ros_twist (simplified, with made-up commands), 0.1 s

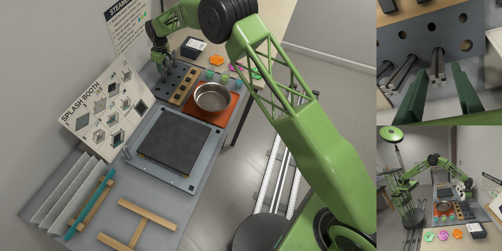R 1059 -161 117, 0 0 -100, -31 95 0, 38. Base. Camera 365 386 938, 36 -40 -84, -72 -69 2

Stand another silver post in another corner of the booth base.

twist: {linear: {x: 0.000, y: 0.002, z: -0.086}, angular: {x: -0.03, y: -0.02, z: -0.04}}
gripper: {position: 0.038}
cmd_vel: {linear: {x: 0.000, y: 0.000}, angular: {z: 0.00}}
